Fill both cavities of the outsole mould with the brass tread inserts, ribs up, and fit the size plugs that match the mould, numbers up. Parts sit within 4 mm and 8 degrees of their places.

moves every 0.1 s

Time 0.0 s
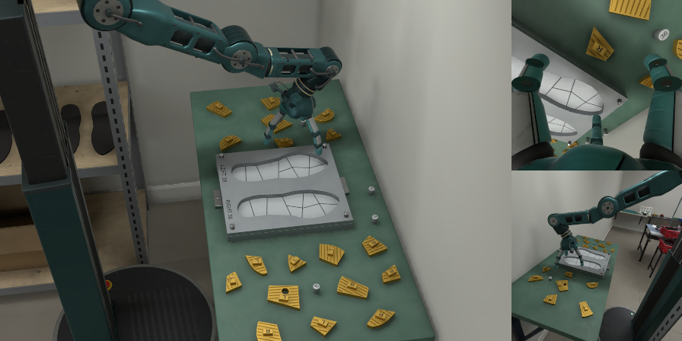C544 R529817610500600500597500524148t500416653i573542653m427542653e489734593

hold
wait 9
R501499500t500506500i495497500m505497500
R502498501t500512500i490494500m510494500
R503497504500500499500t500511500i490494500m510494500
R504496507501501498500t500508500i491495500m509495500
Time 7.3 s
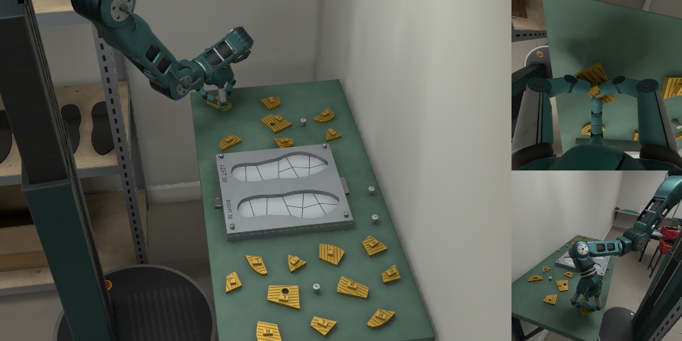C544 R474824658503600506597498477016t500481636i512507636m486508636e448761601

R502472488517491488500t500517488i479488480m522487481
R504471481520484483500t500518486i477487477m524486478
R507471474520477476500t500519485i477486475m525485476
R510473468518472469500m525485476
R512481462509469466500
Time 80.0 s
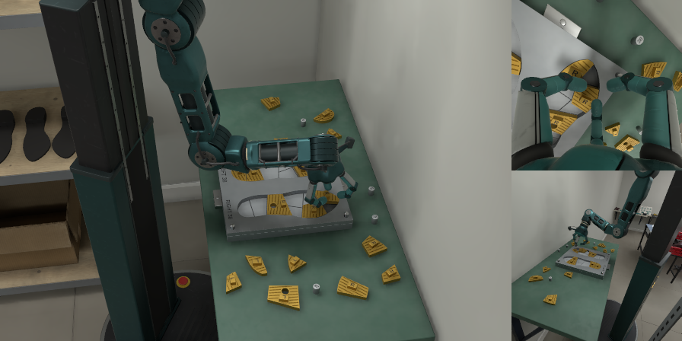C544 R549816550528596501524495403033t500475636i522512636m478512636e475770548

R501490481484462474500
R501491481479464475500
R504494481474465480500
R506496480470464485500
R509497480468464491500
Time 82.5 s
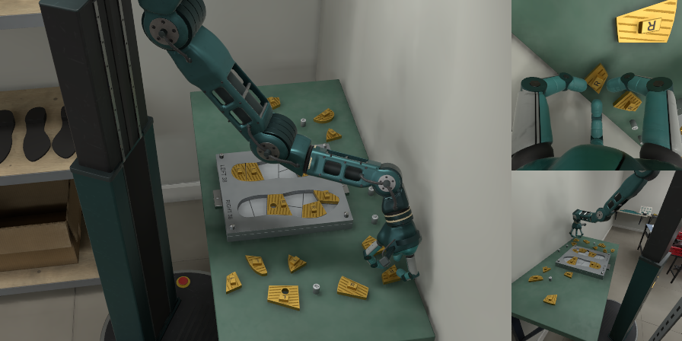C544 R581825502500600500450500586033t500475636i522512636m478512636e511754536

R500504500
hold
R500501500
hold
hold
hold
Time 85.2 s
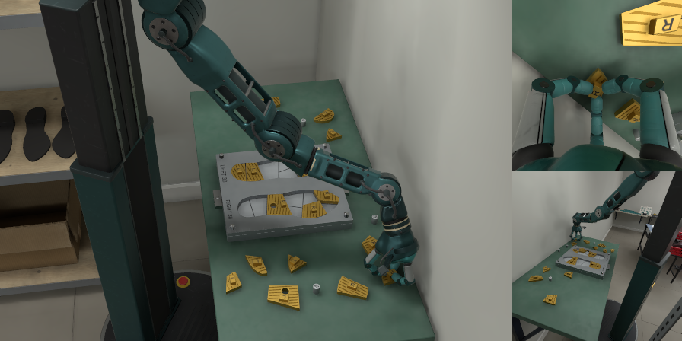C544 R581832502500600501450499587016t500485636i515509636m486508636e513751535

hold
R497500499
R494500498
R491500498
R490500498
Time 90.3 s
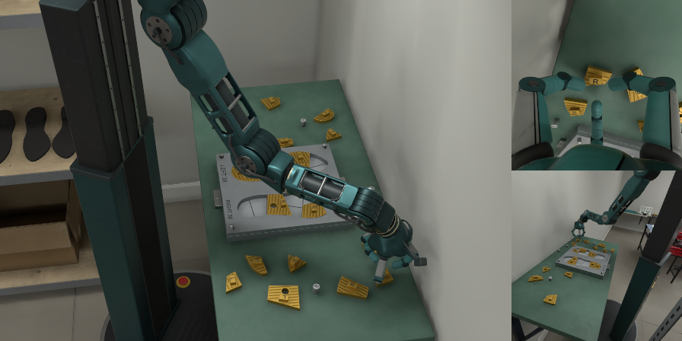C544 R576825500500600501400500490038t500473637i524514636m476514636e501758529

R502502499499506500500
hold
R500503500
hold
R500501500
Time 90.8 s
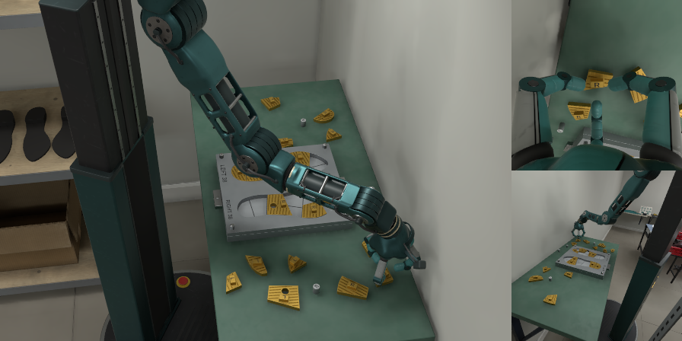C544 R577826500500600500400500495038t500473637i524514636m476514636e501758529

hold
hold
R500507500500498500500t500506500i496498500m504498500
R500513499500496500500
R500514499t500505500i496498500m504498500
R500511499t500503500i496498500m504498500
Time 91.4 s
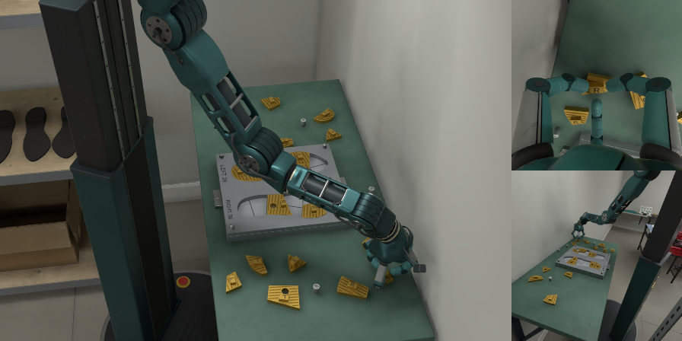C544 R576830500500600500400500492029t500478637i520512636m480512636e502757528

R500507500t500503500i496498500m504498500
R500503500t500503500i496498500m504498500
Rt500504500i496498500m504498500
Rt500499500i496498500m504498500
Ri500500499m504498500
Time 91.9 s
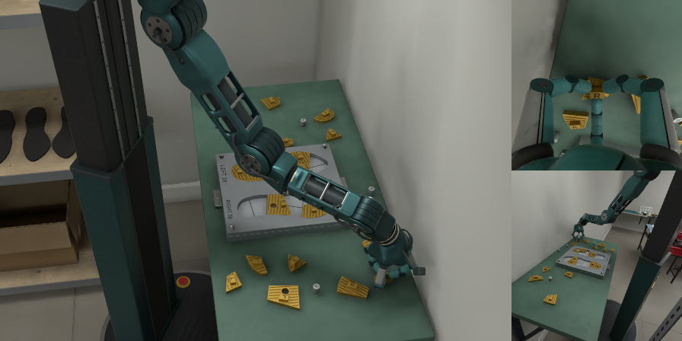C544 R577832500500600500400500492019t500481637i515509637m485508637e503757528

Rt500501499i499499499m501500499
Rt500509494i489494492m510494492
Rt500517489i480488484m519489484
Ri480488483m519489483
Rt500513491i482490485m518490485
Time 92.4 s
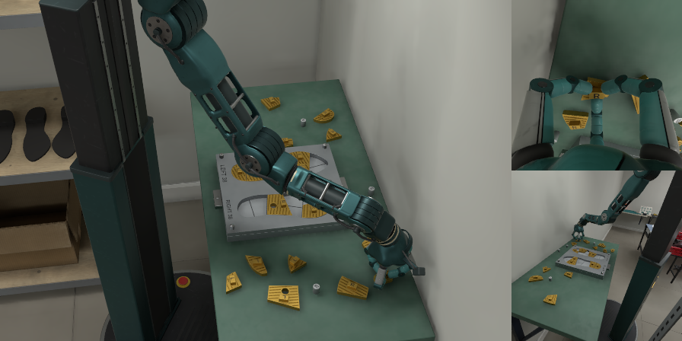C544 R577832500500600500400500492016t500483636i514508636m486508636e503757528

hold
hold
R500488500
R499477501
R496468504500498500500
R490465509500495500500t500514490i480489483m519489484
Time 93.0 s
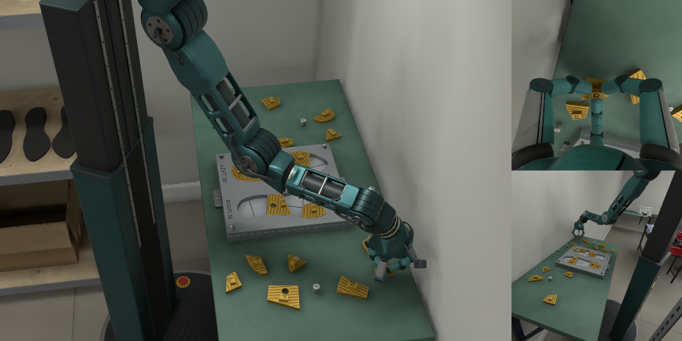C544 R576824500500600500400500491016t500483636i514508636m486508636e500759530

R480471519500490500500t500516489i478488481m521488482
R470481529500484501500t500518487i476487478m523487479
R460491539500478501500t500519486i475486476m524486477
R453497545500474501500i475486476
R448501549500471501500
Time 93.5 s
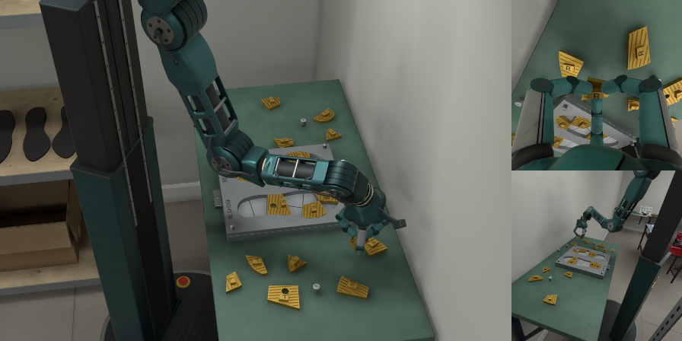C544 R559815517500600499408500460016t500484636i514508636m486508636e484767539

R449501549501470501500
R452501547501470501500
R456501543500470501500
R461503537500473501500
R467505532501476501500
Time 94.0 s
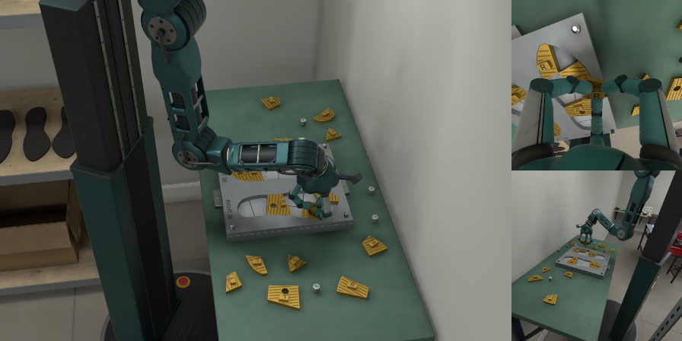C544 R536816541501600498441499419016t500484636i514508636m486508636e464772550

R475506524501481501500
R482506518501486500500
R489507511501491500500
R495506505
R498504502501499501500
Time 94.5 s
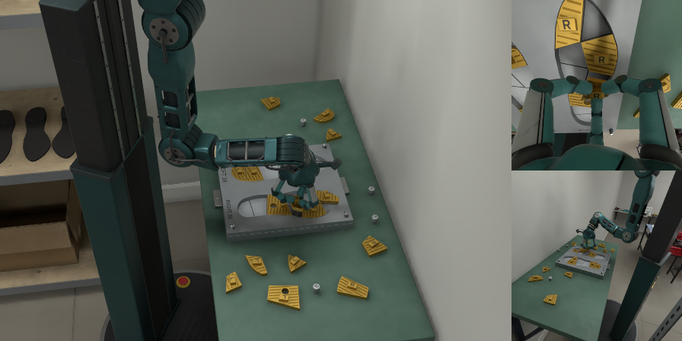C544 R527819549501600499461500408016t500484636i514508636m486508636e457772552

R500503501i475487475
hold
R500500500i475487475
Ri475487475
R500500500i475487475
R500500500i475487475
Ri475487475
Ri474487475
Ri474487475m524487477
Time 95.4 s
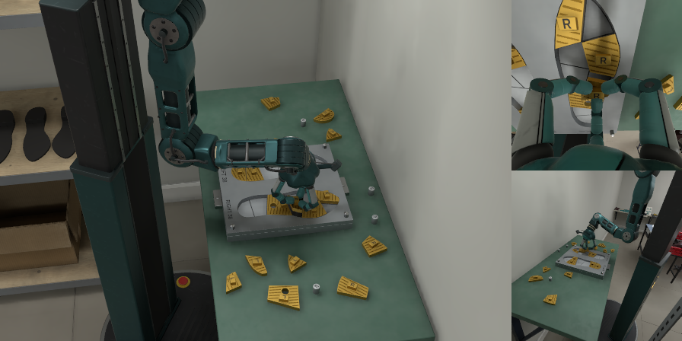C544 R527820550500600500461500408016t500484636i514508636m486508636e457772552

R500501500i474487475m524487477
R500506500i474487475m524487477
R500511500500500499500i474487475m524487477
R499511500i474487475m524487477
R500507500i474487475m524487477
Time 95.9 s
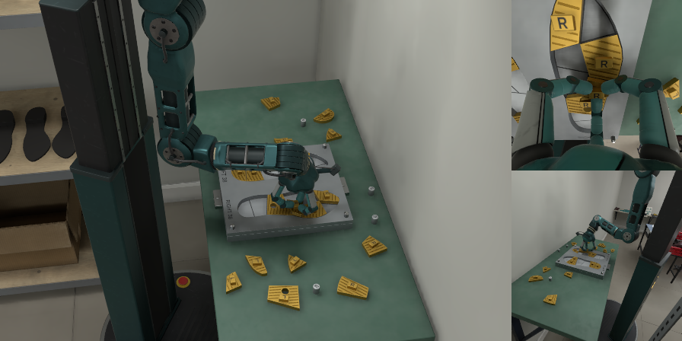C544 R527824550501600500461500408016t500484636i514508636m486508636e456772552

R500505500i474487475m524487477
R500505500i474487475m524487477
R500504499500499500500i474487475m524487477
R500502498i474487475m524487477
R500501499500499500500i474487475m524487477
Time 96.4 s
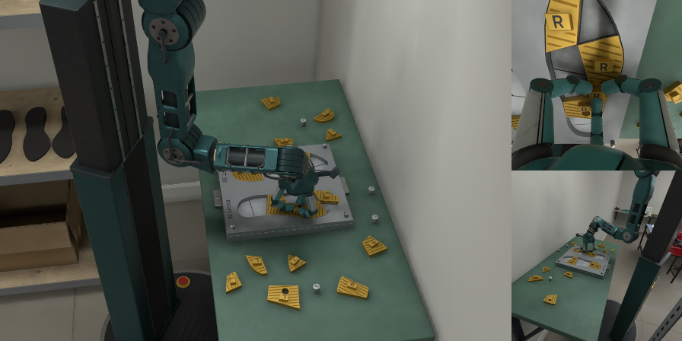C544 R527827549501600500462500408016t500484636i514508636m486508636e457772552

Ri474487475m524487477
Ri474488475m524487477
Ri474488475m524487477
Ri474488475m524487477
Ri474488475m524487477
R500500500t500514490i479490482m520490484
Rt500505497i492496495m508496495
R500501500t500499500i500500501m500500501
Rt500498500i501501500m499501500
Rt500498500i502501500m498501500
R500500500t500498500i502501500m498501500
R500499500t500494500i505503500m495503500
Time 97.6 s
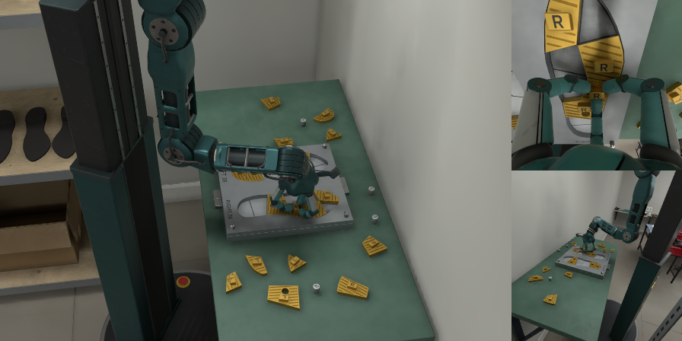C544 R527827549501600500462500407021t500480636i517510637m484509636e457772552

R500495500t500491500i509505500m490506500
R500492499t500493500i507504500m493504500
R500487498500501500500i504502500
R499484495500503500500
R498484483500507500500
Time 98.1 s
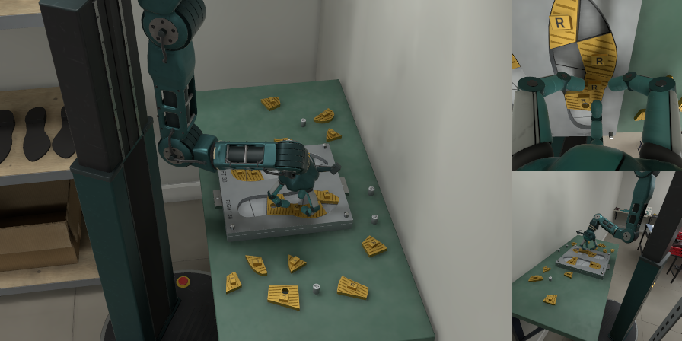C544 R527821548501600500459500409038t500472636i524514637m476514636e457772552

R496488469500513500500
R494493453500520500500
R492497441500525501500
R492499433500527501500
R491501430499527501500
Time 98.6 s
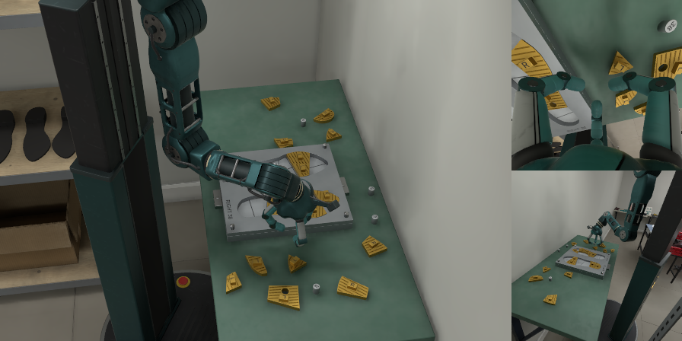C544 R522818519501600501426501432038t500472636i524514637m476514636e460772551

R491501432499525501500
R492500436499522501500
R493499445499517500500
R494500454499513500500
R495500465499510501500
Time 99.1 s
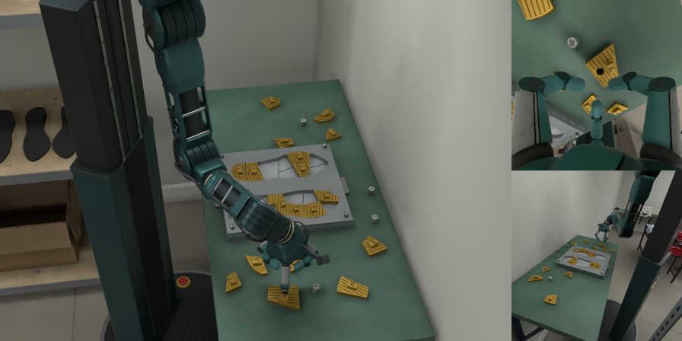C544 R518818490501600501408501460038t500472636i524514637m476514636e467771539

R497500474499507501500
R498500484499504500500
R499500492499502500500
hold
hold
hold
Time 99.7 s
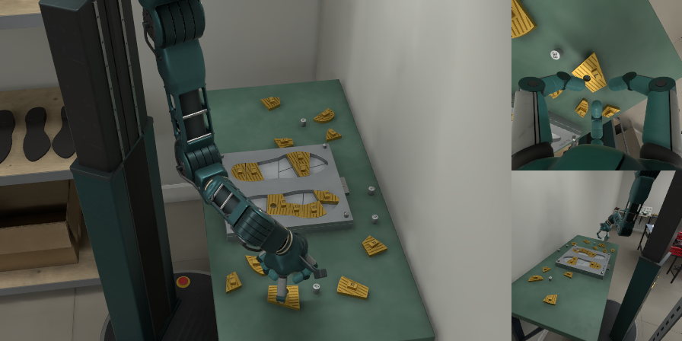C544 R517818484500600500406500466038t500472636i524514637m476514636e469770535

hold
R500499500
R500495500e500495500
R500487500e500487500
R500481500e500480500
R500481500e500480500
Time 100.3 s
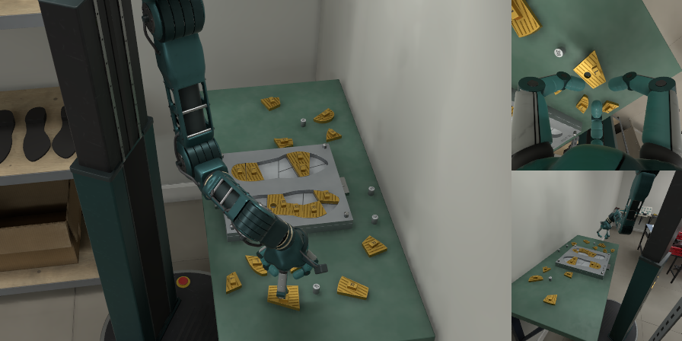C544 R517813484500600500406500465038t500472636i524514637m476514636e469765535

R500487500e500486500
hold
hold
hold
hold
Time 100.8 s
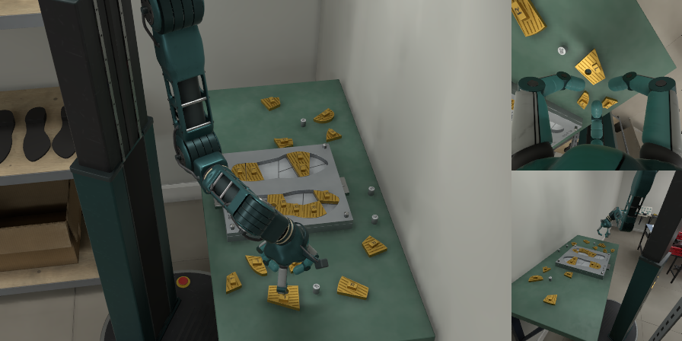C544 R517810484500600500406500465038t500472636i524514637m476514636e469761535

R500518500
R500535500
R499539501
R500531500
R500518500
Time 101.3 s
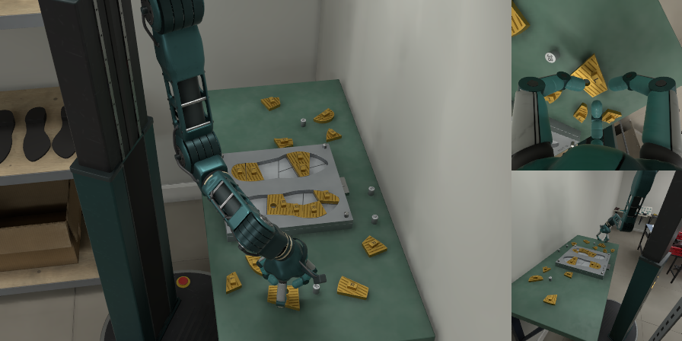C544 R516824484500600500406500465038t500472636i524514637m476514636e469762535

R500507500
R500502500
hold
hold
R500500500
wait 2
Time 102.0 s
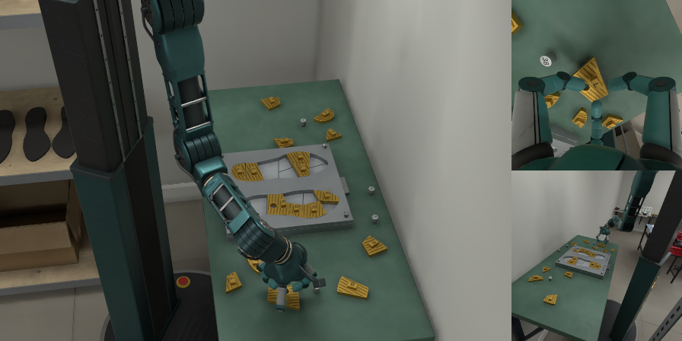C544 R517826484500600500406500465038t500472636i524514637m476514636e469762535

R500507501t500506500i495497500m504498500
R500513501
R501513500m504498500
R501510499t500503500i495497500m504497500
R500507500m504498500
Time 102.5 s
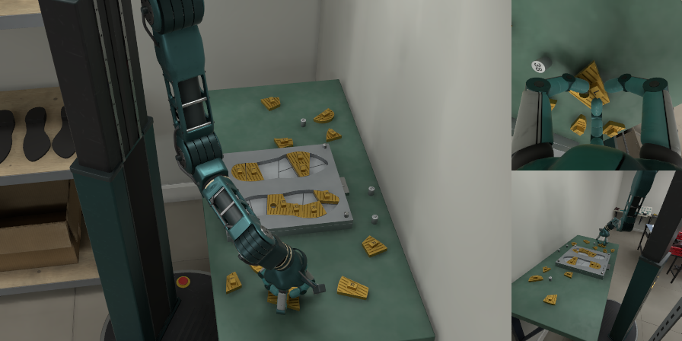C544 R517832484500600500406500465025t500479636i518510637m482511637e469761535

Rt500503500i495497500m504497500
Rt500504500i495497500m501500500
Rt500504500i495497500
Rt500498500i495497500
Rt500503497i495497496m506497496
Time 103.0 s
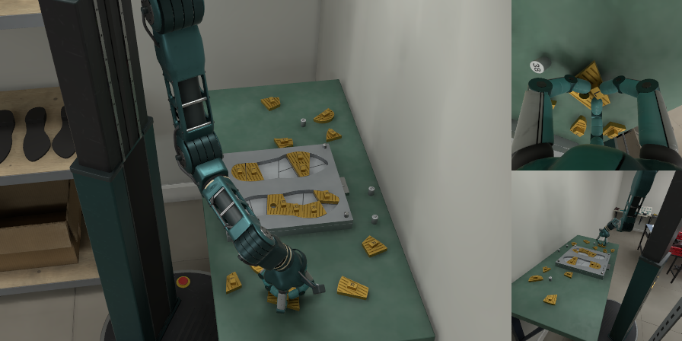C544 R517832484500600500406500465019t500480637i512507638m483510637e469761535

Rt500511492i487492488m515491489
Rt500516490i482490483m520488484
Rt500514491m518489486
hold
Rm519489485
Rt500515490i482489483
Rm520488484
Ri481489482
Rt500516489i480489481m521488483
R501499500
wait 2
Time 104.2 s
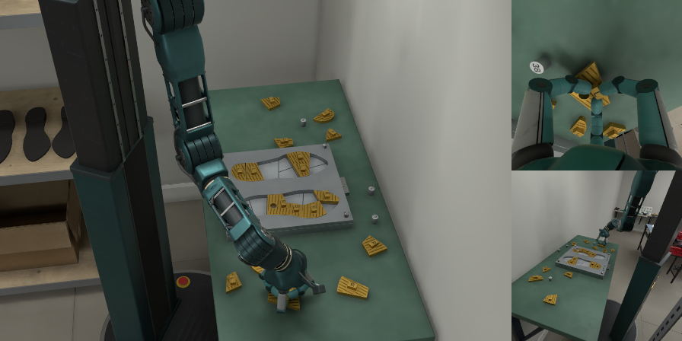C544 R517832484500600500406500465016t500482636i511507636m484509636e469761535

hold
R500487500
R500475501
R499466507500498500500t500516488i479488479m522487481
R499463516500495500500t500517487i478487478m523486479
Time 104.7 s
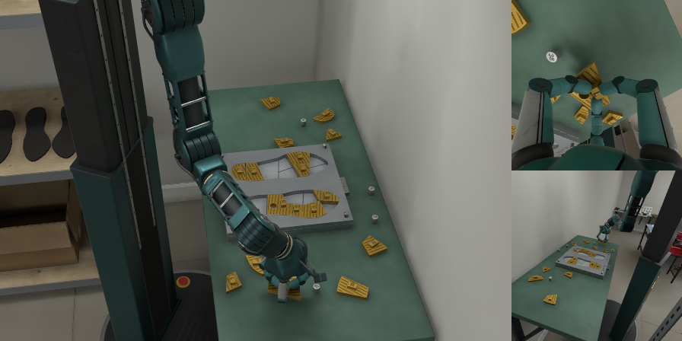C544 R517822486500600500407500463016t500482636i511507636m484509636e468762537

R498471531500489500500t500519486i477486476m524485477
R497482546500483500500i477486475m524485477
R497492562501477501500m524485477
R497497571501471501500m524485477
R496500574501466500500
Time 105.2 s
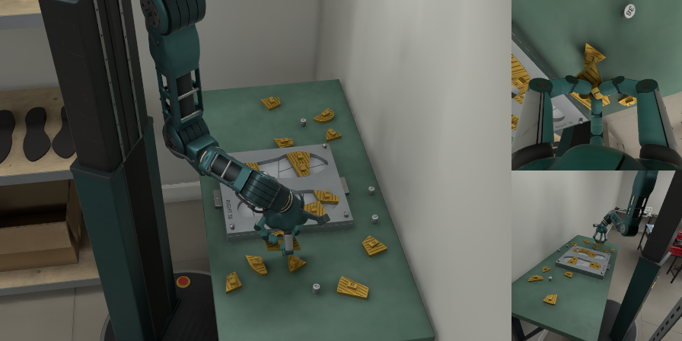C544 R516815515500600499429499430016t500482636i511507636m484509636e461763550

R495500574501463500500
R495499572501460500500
R496499570501458500500
R497500567501458500500
R497500565502459500500
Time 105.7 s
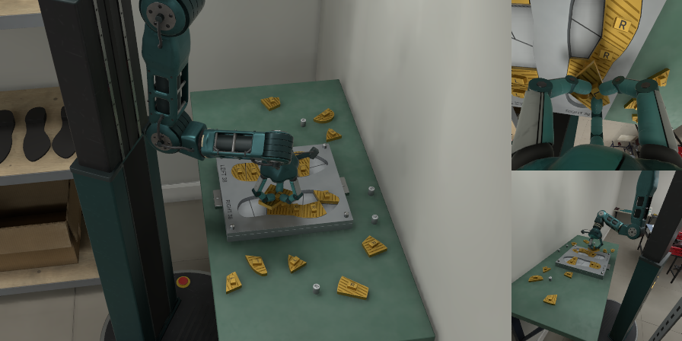C544 R515815552500600498495498400016t500482636i511507636m484509636e451763554

R497500562502461501500
R498500560501463501500
R498501555501468500500
R498503548502473500500
R498505538502479501500
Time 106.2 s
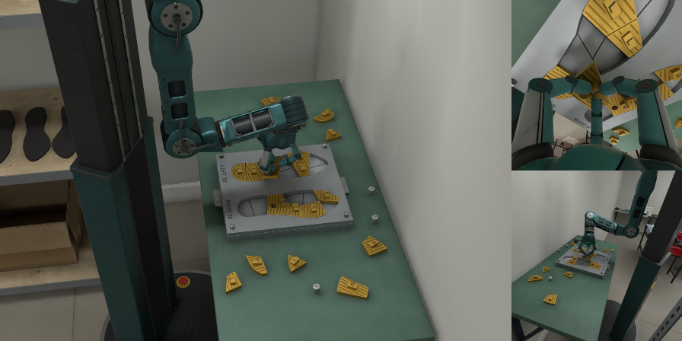C544 R514816581500600499552499414016t500482636i511507636m484509636e458763551

R499506528502485501500
R500506518501491500500m524485477
R501505509501496500500m524485477
R501503503m524485477
R500502500m524485477
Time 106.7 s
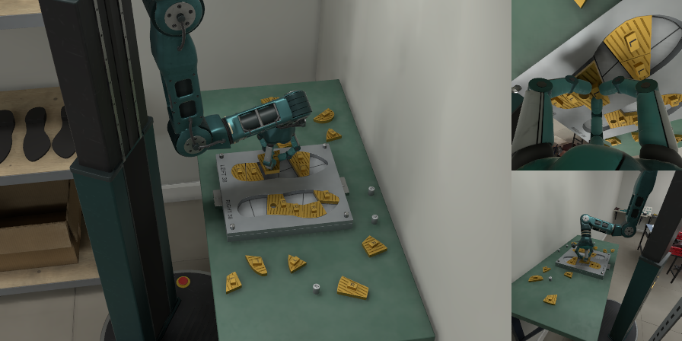C544 R514820587500600500561500421016t500482636i511507636m484509636e463763552

Rm524485477
R500500500m524484477
Rm524484477
Rm524484477
Rm524484477
Rm524484477
Rm524484477
Rm524484477
Rm524484477
Rm524484477
R499499500m524484477
Rm524484477
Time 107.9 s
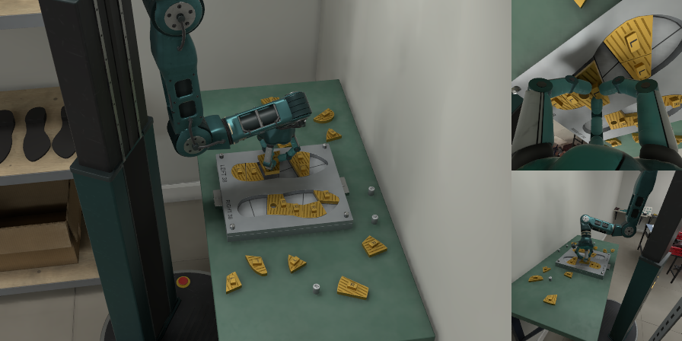C544 R514820587500600500561500421016t500482636i511507636m484509636e462763552

Ri477486475m524484477
R500499500i477486475m524484477
Ri477486475m524484476
Ri477486475m524484476
R500502500i477486475m524484477
R500508500499499501500i477486475m524484477
R500511500i477486475m524484476
R500509500i477486475m524484476
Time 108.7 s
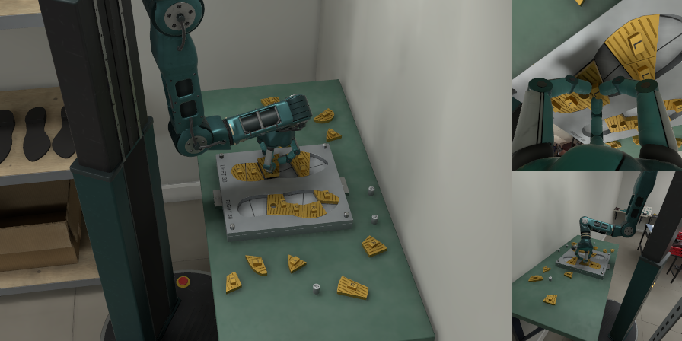C544 R514823587499600499562500421016t500482636i511507636m484509636e463763552

R500506499i477486475m524484476
R500505499i477486475m524484476
R499503500i477486475m524484476
R498502500i477486475m524484476
Ri477486475m524484476
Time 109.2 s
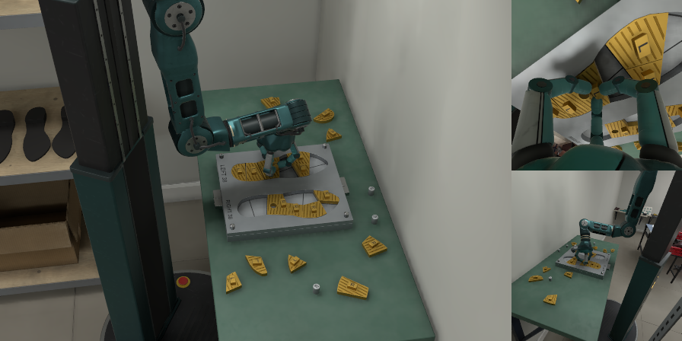C544 R514826587499600499562500421016t500482636i511507636m484509636e463763552

Ri477486475m524484476
R499499500i477486475m524484476
R499499500500500501500i477486475m524484476
R500499500i477486475m524484476
Ri477486475m524484476
Ri477486475m524484476
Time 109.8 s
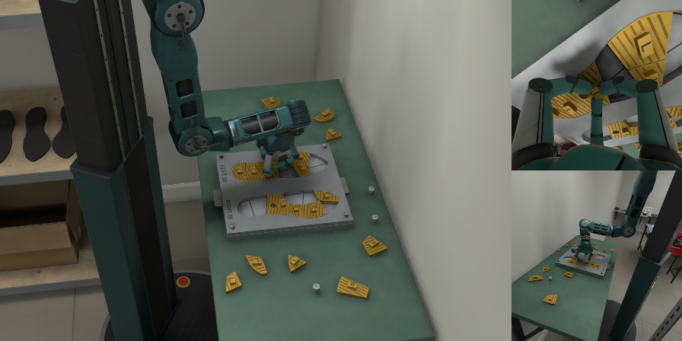C544 R514827587498600499562500421016t500482636i511507636m484509636e463763552

R500500500t500510494i487492489m513491490
R499501500t500500501i499500500m501500500
Rt500499500i501500500m499500500
Rt500498500i501501500m499501500
Rt500498499i501501499m499501499
R500500499t500497500i502501500m498501500
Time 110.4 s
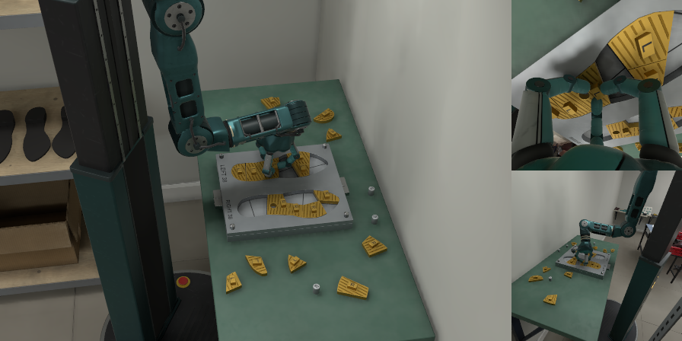C544 R513827587498600499562500421021t500480636i513508636m483510636e463763552

R500497499t500492500i511506500m492504500
R500493500i511507500
R500489499500501500500t500496500i508505500m496502500
R500485497500502500500i503502500
R502485488500506500500
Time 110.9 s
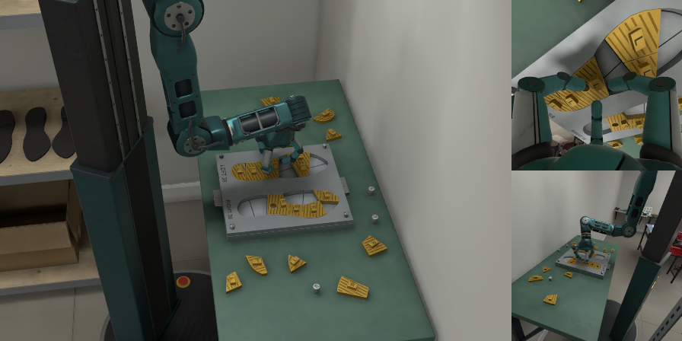C544 R514822586499600499560500420038t500473636i524514636m476514636e463763552

R505487474500513500500
R507492459500522499500
R506497445499530499500
R503499437499536499500
R500500436499537500500
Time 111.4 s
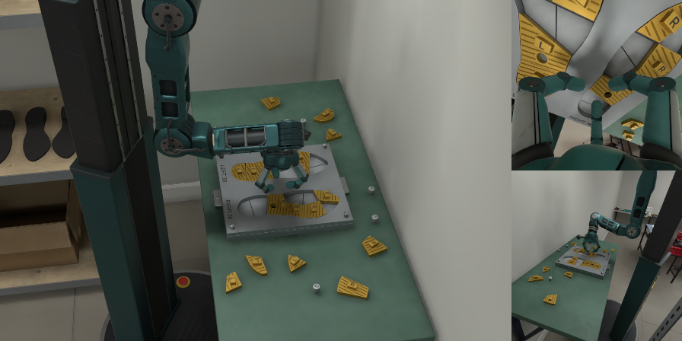C544 R515819560499600501514501401038t500473636i524514636m476514636e454763551

R497501437499538500500
R493501438498538499500
R489501439498539499500
R486501439498539500500
R483503442499537500500
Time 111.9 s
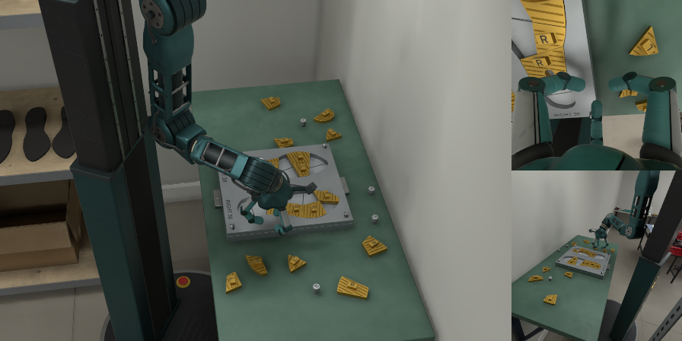C544 R509819528500600501447501415038t500473636i524514636m476514636e452763558

R482506448499533500500
R484509459498527501500
R487511469498521501500
R490511479499514500500
R494511488499507500500
